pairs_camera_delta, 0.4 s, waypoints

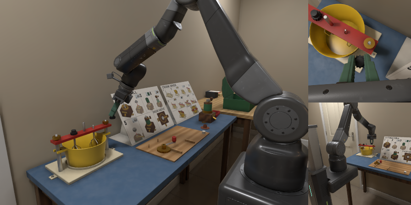R -189 48 853, -49 85 21, 5 -21 98, 16. Base. Camera 434, 0 -98 -21

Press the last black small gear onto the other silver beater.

position x=-77 y=+9 z=-26 rotation rx=-0.4 ry=-4.7 rz=-0.6 grip=-16 | base forward=+0 left=+0 turn_left=+0.0
